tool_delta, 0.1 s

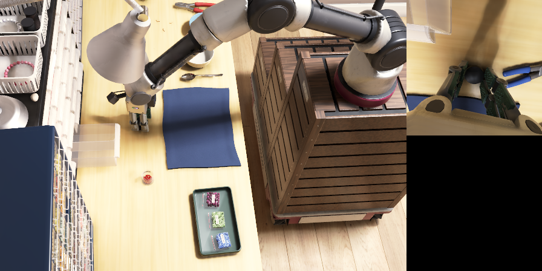R -137 1228 827, 1 100 -1, 10 1 99, 38. Camera 1250, 4 84 53, 100 -4 0

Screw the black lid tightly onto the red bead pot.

R501500493500501500490
